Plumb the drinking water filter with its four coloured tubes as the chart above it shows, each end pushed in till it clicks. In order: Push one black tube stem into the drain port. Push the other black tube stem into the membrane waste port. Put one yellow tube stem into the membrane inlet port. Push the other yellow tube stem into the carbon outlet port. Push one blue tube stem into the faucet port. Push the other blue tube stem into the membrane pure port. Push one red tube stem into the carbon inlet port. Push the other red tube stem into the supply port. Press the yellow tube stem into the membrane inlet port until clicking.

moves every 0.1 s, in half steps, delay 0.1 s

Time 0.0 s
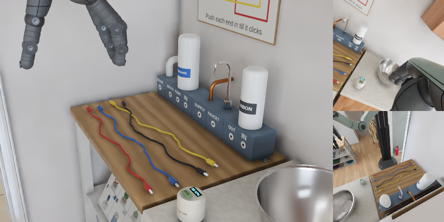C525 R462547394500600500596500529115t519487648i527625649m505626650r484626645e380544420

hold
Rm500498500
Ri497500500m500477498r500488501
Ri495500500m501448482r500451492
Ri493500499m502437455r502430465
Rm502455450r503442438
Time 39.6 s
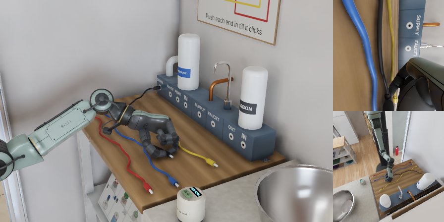C525 R501655497549562438581494558000t521541629i524569631m508552579r486549571e379644472

R500482502
R501460508
R501456528498490500500t502517491i504483489m500501498r500502498
R501466549496480501500t501513493i503486492
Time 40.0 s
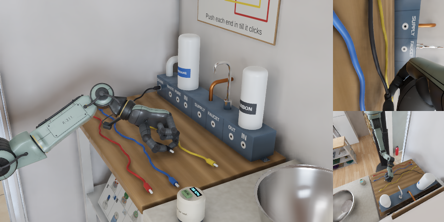C525 R502649498549562439580495559001t521541629i524569631m508553577r486550568e381644473

R503476573494472501500t500510495i502489494m500501498
R505480591494466501500t500512494i503487493
R504482597494464503500t501513493i503485491
R504482597496464503500t501515492i503484490m500500501
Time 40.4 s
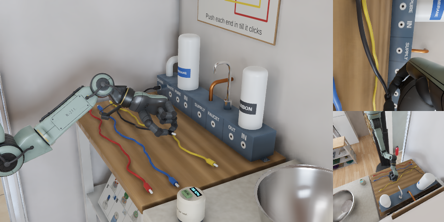C525 R503644516561559448565499576001t520541628i525569631m508554575r486552567e384642476

R502482597496462503500t502516491i503483489
R500484598494460501500
R498486598494460501500
R494490599494460503500i504482489
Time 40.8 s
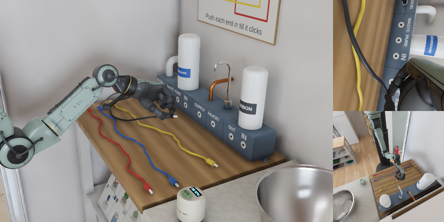C525 R503640538573558465541504591001t519541628i524569631m508554576r486552567e390640482

R488492598494458503500
R482496597494456503500
R477500594494456503500
R473504593495456505500
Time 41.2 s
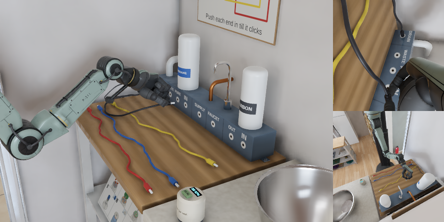C525 R500639563581558489507510599001t519541628i524569631m508554576r486552567e396636490

R469506593495456505500
R468506591494456503500t502516491i504482488
R471508583494456503500
R475512574494456503500
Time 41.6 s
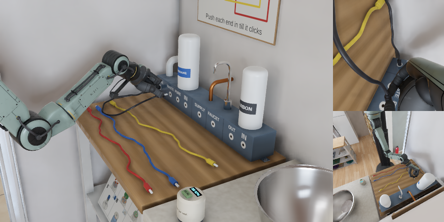C525 R493640584579560512474516595002t519541628i524569631m508554576r486552567e400632497

R491522559496464503500
R508532543497474505500
R521528527499484504500
R528516517500492502500t502516492
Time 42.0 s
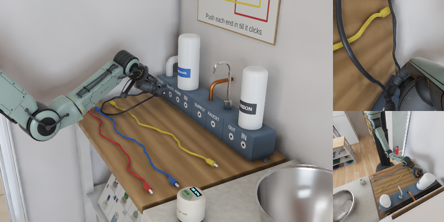C525 R493645595575562525456518588002t518541628i524569631m508554576r486552567e405628500

R518506509500496500500
R506502501
Rt501514493i503483489
Rt502510495i503488492m500500499
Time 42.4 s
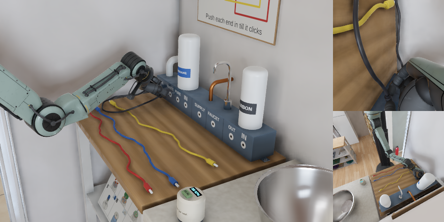C525 R496646596574562527453518587001t518541628i525569631m508554576r486552567e408625502

Rt503506497i500492495
hold
hold
Ri502492495
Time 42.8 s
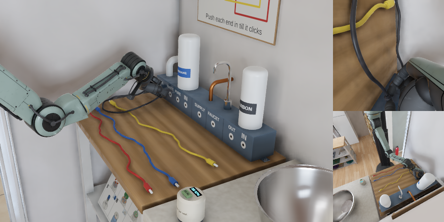C525 R496647596574562527453518587002t518540628i524568631m508554575r486552567e408625502

R500502500
hold
hold
hold
hold
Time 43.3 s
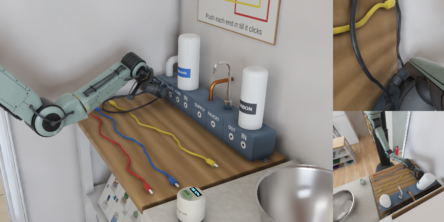C525 R496647596574562527453518587002t518540628i525568631m508554575r486552567e408625502

hold
hold
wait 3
R500498500496502511500
R502496500490504520500
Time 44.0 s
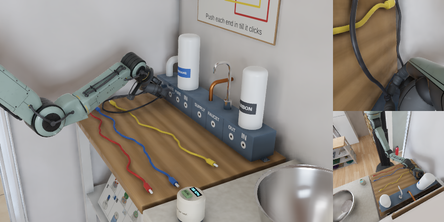C525 R496647596574562527453518587002t519540628i525568631m508554575r486552567e408625502

R504496501488504521500t502508497m500500501
R502500502490504520500
R500498500494504513500
R500498498
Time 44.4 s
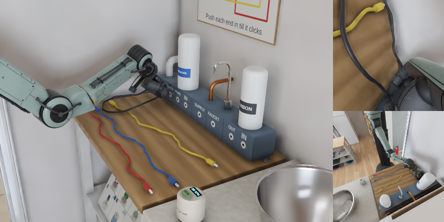C525 R496647596564574520453517587002t519540628i525568630m508554576r486552567e414619507

hold
hold
hold
hold
hold
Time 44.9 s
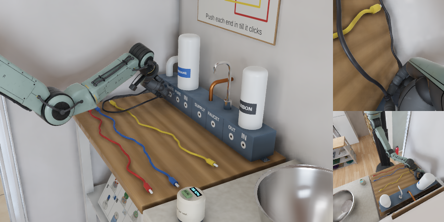C525 R496647596563575519454517587002t519540628i525568631m508554576r486552567e415619507

hold
R504496497
R507492497
R508494499
R506498501
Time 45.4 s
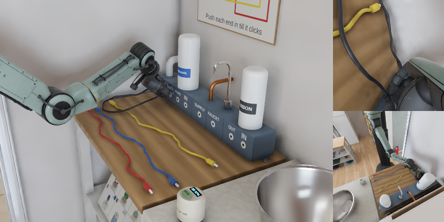C525 R497646596563575519454517587002t519540628i525568631m508554576r486552567e415618507

R505498503
R505498503
R507500503
R507500503
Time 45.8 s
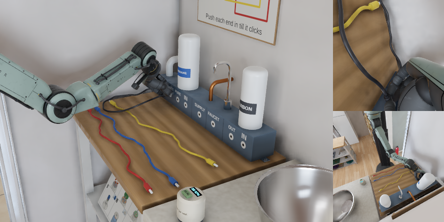C525 R498646596563576519454517587002t519540628i525568631m508554576r486552567e416617508

Rt501509496i501491495
Rt501511495i501489494
Rt501513494i502487493
Rt501515493i503485491
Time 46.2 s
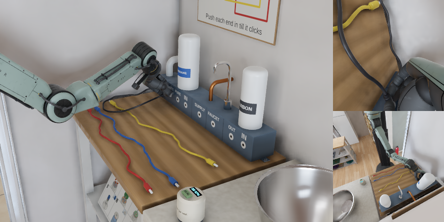C525 R498646596563576519453517587002t519540628i524568631m508554576r486552567e416617508

Rt502516492i504484490
Rt502517492i502484490
hold
Ri504483489
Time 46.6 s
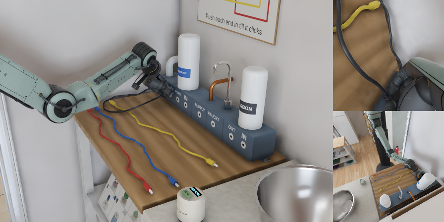C525 R498646596563576519454517587002t518540628i524568631m508554576r486552567e416617508

hold
hold
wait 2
R498498498
R493500493
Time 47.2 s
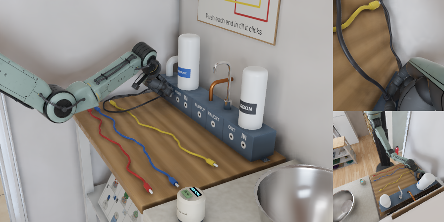C525 R498646596563575519454517587002t518540628i524568631m508554576r486552567e416617508

R491502496t502515492i504484490
Rt502511495i503488493m500500499
Rt503508497i502492495
hold
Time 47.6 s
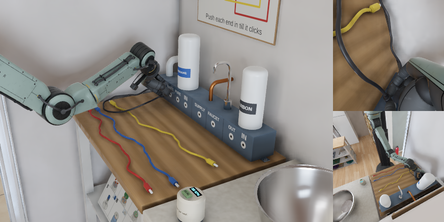C525 R497646595563575519454517587002t517541628i525568631m508554575r486552567e415618507

Rt503507497
hold
hold
hold
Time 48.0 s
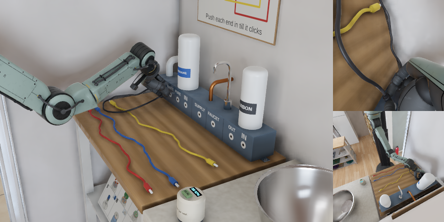C525 R497646595563575519454517587002t519540628i525568631m508554575r486552567e415618507

hold
hold
R500504498
R502506498
R504506501
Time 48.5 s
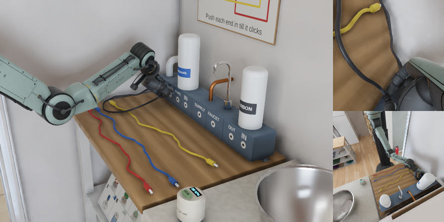C525 R497647595563575519454517587002t519540628i525568631m508554575r486552567e415618507

R505500503
R505498503
R507500503
R507500503
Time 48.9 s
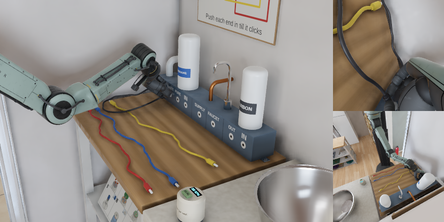C525 R498647596563575519454517587002t519540628i525568631m508554575r486552567e416617507

R507498503
Rt501510496i501491495m500500501
Rt501512495i502489494
Rt501514494i502488493
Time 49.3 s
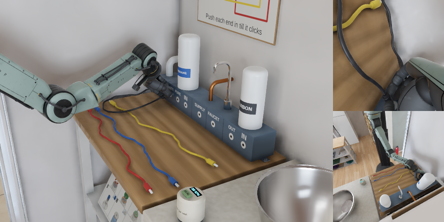C525 R498647596563576519454517587002t520540628i525568630m508554575r486552567e416617508

Rt501515493i502486492
Rt501517492i502485491
Rt502518491i504483490
R502498502
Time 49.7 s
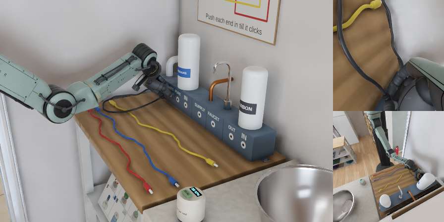C525 R498647596563576519454517587002t519540628i525568631m508554576r486552567e416617507

R500500502t502517491
R500500502
R498498502
R499498504
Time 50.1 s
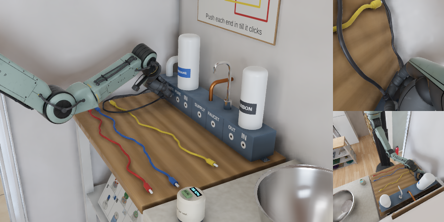C525 R498647596563575519454517587002t518540628i524568631m508554576r486552567e416617507

Rt501515493i503485491
R500500502t502510495i502489493m500500499
R502500502t503507497i501492495
R505498503i499493496
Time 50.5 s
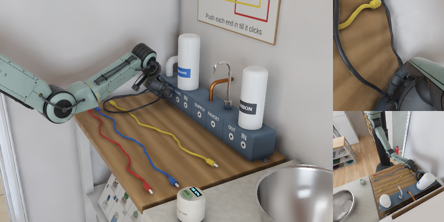C525 R498648597563576519454517587001t517541628i525568631m508554575r486552567e416617508

R507496503t504510496i502491494
Rt502512495i502489493m500500501
Rt501514493i502487492
Rt502516492i503486491
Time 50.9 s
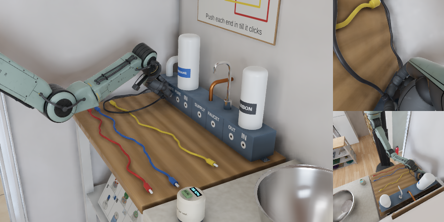C525 R498647597563576519454517587002t519540628i525568631m508554575r486552567e416617508

R504498501t502518491i503484489
hold
R502498500i503484490
R496500499i500485491
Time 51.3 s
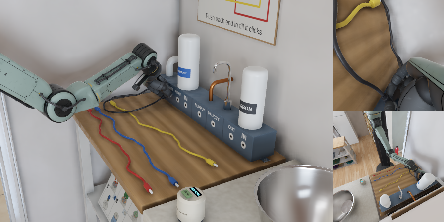C525 R499647597563575519454517587001t518541628i527568631m508554576r486552567e416617508

R493498497495506505500
R493496497490514514500t504514493i501486491
R498494500489518518500t503511495i500489493m500500499
R500496500487518519500t503507497i499493495
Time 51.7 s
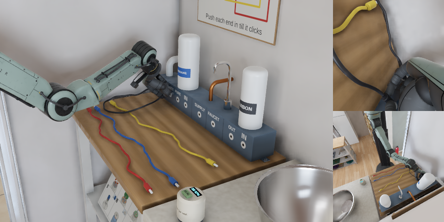C525 R497647596559580511458518589001t517541628i527568631m508554576r486552567e418614511

R500496502492512512500
R500498500497506505500t503509496i500490494
Rt504511495i502488493
Rt504513494i503486492m500500501
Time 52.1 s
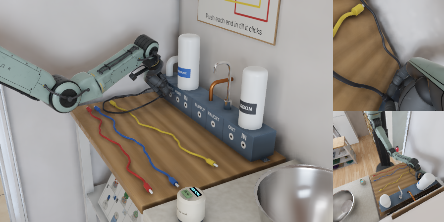C525 R497647596554584503464520591001t517541628i524568631m508554575r486552567e419611513

R502500502t504515492i503485490
Rt503517491i501484490
Ri500485491
hold
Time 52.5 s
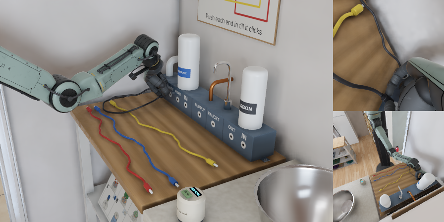C525 R497647596553584503464520591001t518541628i528568631m508554576r486552567e419611513

hold
hold
Ri502484489
hold
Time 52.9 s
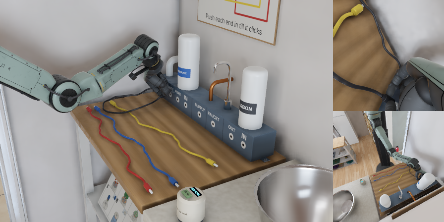C525 R497647596553584503464520591000t516542628i526568632m508554576r486552567e419611513

hold
hold
hold
R495500485509496496500
R488502468517490491500
